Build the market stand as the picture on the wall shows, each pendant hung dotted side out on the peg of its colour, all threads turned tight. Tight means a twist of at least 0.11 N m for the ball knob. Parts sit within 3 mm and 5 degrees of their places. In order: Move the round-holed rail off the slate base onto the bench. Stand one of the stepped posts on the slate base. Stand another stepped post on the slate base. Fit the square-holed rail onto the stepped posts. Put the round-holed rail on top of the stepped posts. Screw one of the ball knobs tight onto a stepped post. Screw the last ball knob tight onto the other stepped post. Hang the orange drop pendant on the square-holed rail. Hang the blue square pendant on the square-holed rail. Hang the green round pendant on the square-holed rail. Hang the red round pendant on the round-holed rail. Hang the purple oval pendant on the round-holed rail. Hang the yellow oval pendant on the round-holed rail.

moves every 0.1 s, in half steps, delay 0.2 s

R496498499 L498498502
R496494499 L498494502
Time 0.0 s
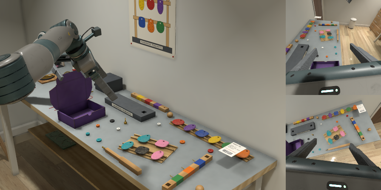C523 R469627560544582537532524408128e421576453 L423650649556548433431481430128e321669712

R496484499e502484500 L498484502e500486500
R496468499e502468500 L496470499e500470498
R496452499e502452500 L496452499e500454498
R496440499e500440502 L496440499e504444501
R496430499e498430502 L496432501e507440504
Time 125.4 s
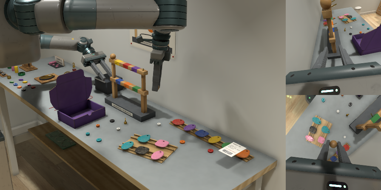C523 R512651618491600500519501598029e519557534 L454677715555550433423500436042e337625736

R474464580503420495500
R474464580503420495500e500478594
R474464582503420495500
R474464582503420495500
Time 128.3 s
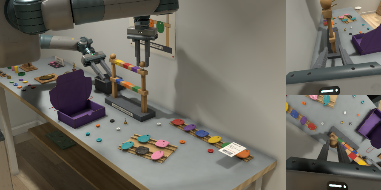C523 R499642660500600500407500536029e517554578 L454677715555550433423500436042e337625736

R502510498
R500512498
R498510498
R498510498
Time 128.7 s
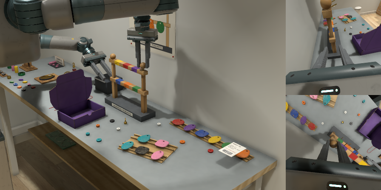C523 R500643660500600500407500536029e516554579 L454677715555550433423500436042e337625736

R499506496
hold
R499498496
hold
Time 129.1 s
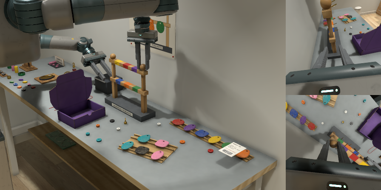C523 R500645660501600500407500536029e516555579 L454677715555550433423500436042e337625736

hold
hold
hold
hold
R500498498500546500500
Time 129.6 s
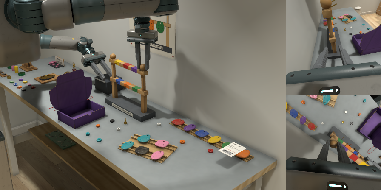C523 R500645660501600500407500536029e516555579 L454677715555550433423500436042e337625736

R500498498500594500500
R500498498500630500500
R499498496500642500500e499500504
R499498496500644500500
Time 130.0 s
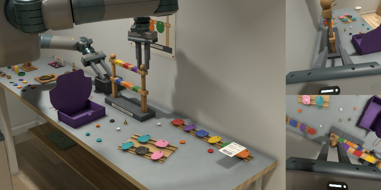C523 R500645660500600500422500563029e516555579 L454677715555550433423500436042e337625736

R499498496500646500500
R498498498500646498500e499500504
R498498498500646498500 Le506504501
R498498498500646498500e499498504
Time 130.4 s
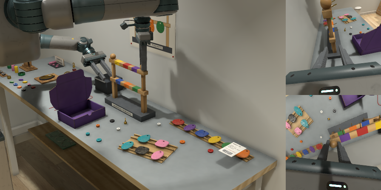C523 R500645660500600500496500600029e516555579 L454677715555550433423500436042e337624736

R498498498502646500500 Le504508501
R498498498502646500500e500496502
R499498496502646498500
R499498496500646498500
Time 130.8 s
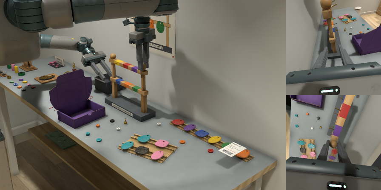C523 R500645660500600499573500569029e516555580 L454677715555550433423500436042e337624736

R498498498500646498500e497494505
R500498498500646498500 Le505506503
R500498498502646498500
R500498498502646498500
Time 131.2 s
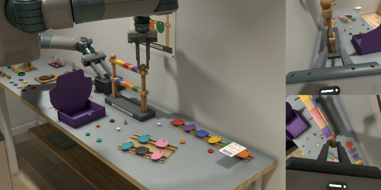C523 R500645660500600499599500490029e516554580 L454677715555550433423500436042e337624736

R499498496502646498500
R499498496500646500500
R499498496500646500500
R498498498500646500500
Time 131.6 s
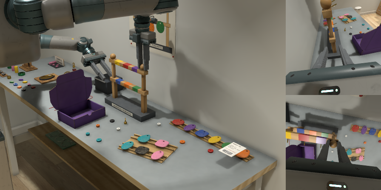C523 R500645660501600500557499418029e516553580 L454677715555550433423500436042e337625736

R498498498502644500500e500496502
R498496498502644500500
R499496496502638498500
R501496496500600498500
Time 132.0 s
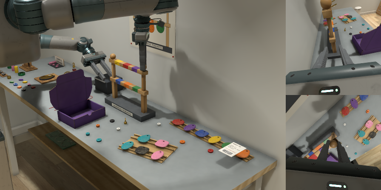C523 R500645660500600499476500403029e516553580 L454677715555550433423500436042e337625736

hold
R500496498500518500500
hold
hold
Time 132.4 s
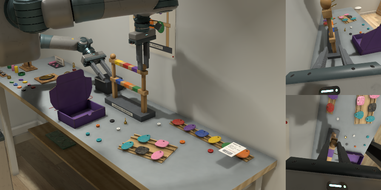C523 R500645660500600499430500429029e516552580 L454677715555550433423500436042e337624736

R497496497
R495498497502500500510
R495498497500500500508
hold
R499498496500500500500
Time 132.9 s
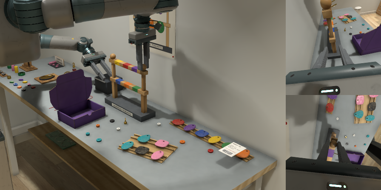C523 R500645660500600500429500429029e516552580 L454677715555550433423500436042e337624736

hold
hold
hold
R498498498
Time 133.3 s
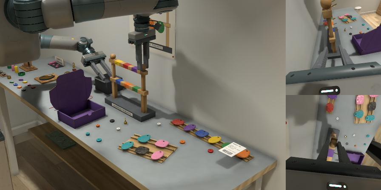C523 R500645660500600500429500429037e516552580 L454677715555550433423500436042e337624736

R498498498500492500500
R498498498500454500500
R498498498500408500500
R499498496500374500500e500504500
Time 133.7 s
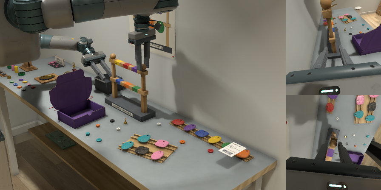C523 R499645660500600500431500427037e516552580 L454677715555550433423500436042e337624736

R499498496500360500500
R499498496500356500500
R498498498500356500500
R498498498500356500500e499504504
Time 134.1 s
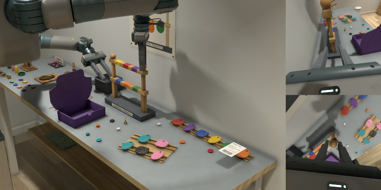C523 R499645660500600500495500400037e516553580 L454677715555550433423500436042e337624736

R498498498500356500500
R500498498500354500500
R498498498500354500500
R501498496500354500500e499502504
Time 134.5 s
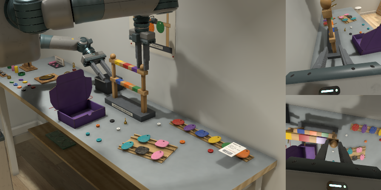C523 R499645660501600500571499430037e516553580 L454677715555550433423500436042e337624736

R499498496500356500500
R499498496500356500500
R498498498498356502500
R500500498498356500500
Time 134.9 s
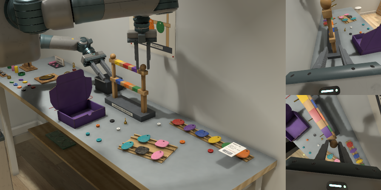C523 R499645660501600500600499508037e516553580 L454677715555550433423500436042e337624736

R500500498500356500500
R498500498500354500500e500504502
R499498496500354502500
R499498496498354500500
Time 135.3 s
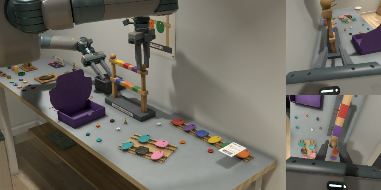C523 R499645660501600500560500580037e516555580 L454677715555550433423500436042e337624736

R499498496500356500500
R498498498500356500500e500504502
R498498498500356502500
R498498498498356500500
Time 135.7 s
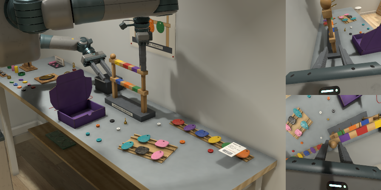C523 R499645660501600500479500598037e516555579 L454677715555550433423500436042e337624736

R498498498498356500500
R501498496500358500500e499502504
R501498496500392500500
R501500496500438500488
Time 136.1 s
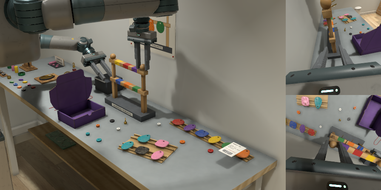C523 R499645660501600499413501549037e516556579 L454677715555550433423500436042e337624736

hold
hold
hold
R498500498500504500495
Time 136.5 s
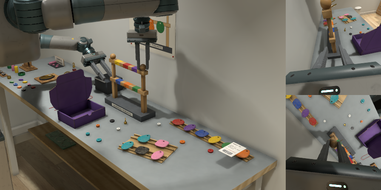C523 R500645660500600500401501513028e516555579 L454677715555550433423500436042e337624736

R498500498500540500500
R498500498500586500500
R498500498502622500500e500502500
R499500496502638500500
R499498496502644498500
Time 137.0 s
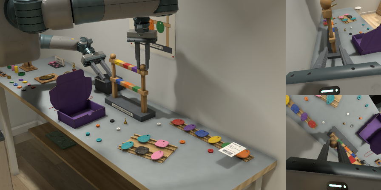C523 R499645660500600499405501532028e516555580 L454677715555550433423500436042e337624736

R499498496500646500500e499500504
R498498498500646500500
R498498498500646500500
R498498498500644498500e500500502
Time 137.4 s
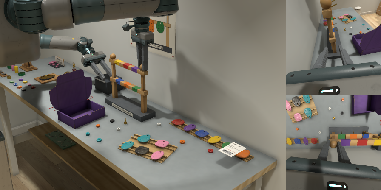C523 R499645660501600500460500591028e516555579 L454677715555550433423500436042e337624736

R498498498500644498500 Le506506501
R499498496502644498500e500498502
R499498496502646500500
R501498496502646500500e500496502
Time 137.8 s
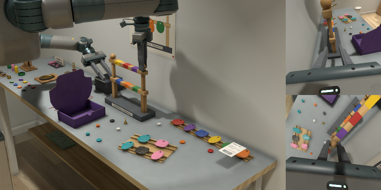C523 R499645660501600499542500591028e516555580 L454676715555550433423500436042e337624736

R500498498500646500500
R498498498500646498500
R498498498500646498500e497496505
R498498498502644498500
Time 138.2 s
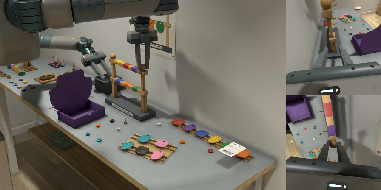C523 R499645660500600500596500528028e516554580 L454677715555550433423500436042e337624736

R498498498502644500500
R499498496500644500500
R499498496500646500500
R499498496500646500500e498494508
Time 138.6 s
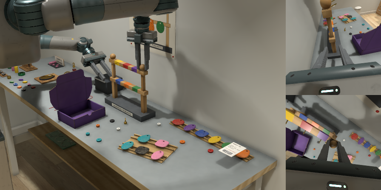C523 R499645660501600500584499446028e516554580 L454677715555550433423500436042e337625736

R498498498500646498500
R498498498500646498500
R498498498500646498500
R499498496500644500500
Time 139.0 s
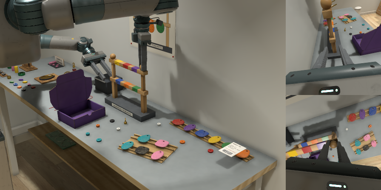C523 R499645660500600500514500401028e516553580 L454676715555550433423500436042e337625736

R501498496500614500500
R501498496500570500500
hold
hold
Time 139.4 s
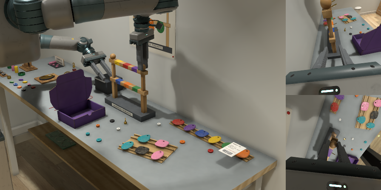C523 R499645660500600500438500422028e516553580 L454677715555550433423500436042e337625736

hold
hold
R498498498500500500510
R498498498500500500509
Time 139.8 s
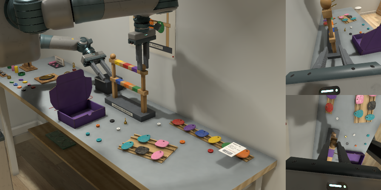C523 R500645660500600499428500431028e516553580 L454677715555550433423500436042e337624736

hold
hold
R499498496500490500500
R499498496500450500500e500500500
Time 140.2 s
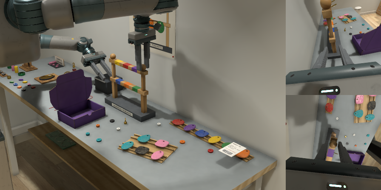C523 R499645660500600499428500431037e516553580 L454677715555550433423500436042e337624736

R499498496500406500500
R498498498500374500500
R498498498500362500500
R498498498500360500500e500504500
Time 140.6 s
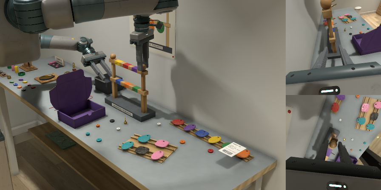C523 R499645660501600499455500411037e516553580 L454677715555550433423500436042e337624736

R499498496500360500500
R498498498500360502500
R500498498500358502500
R500498498500358500500e499504504
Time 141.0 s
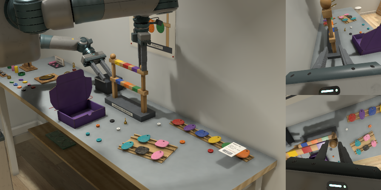C523 R499645660501600500534499406037e516553580 L454677715555550433423500436042e337625736

R498498498500358500500
R499498496500360500500
R499498496500360500500
R499498496500360500500e499502504
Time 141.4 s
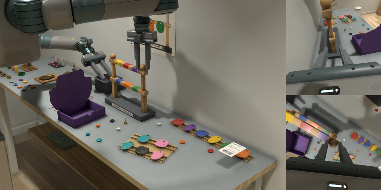C523 R499645660501600500593499462037e516554580 L454677715555550433423500436042e337625736

R498500498500358500500
R498498498500358502500
R498498498500358502500
R501498496500360500500
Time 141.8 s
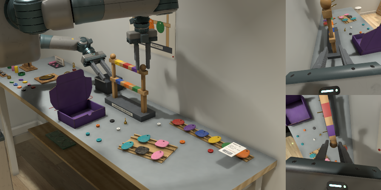C523 R499645660501600500590499543037e516554580 L454677715555550433423500436042e337625736

R501500496500360500500e499502504
R499500496500360500500
R498498498498360500500
R498498498498358500500
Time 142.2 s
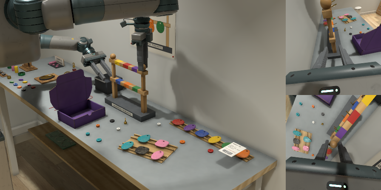C523 R499645660500600500530500595037e516555579 L454677715555550433423500436042e337625736

R498498498500358500500
R500498498500358500500
R501498496500360500500e500502500
R499498496500360500500
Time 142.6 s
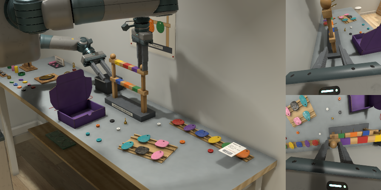C523 R499645660500600500450500586037e516555580 L454677715555550433423500436042e337625736

R499498496500370500500
R498498498500410500500
R498500498500454500488
hold
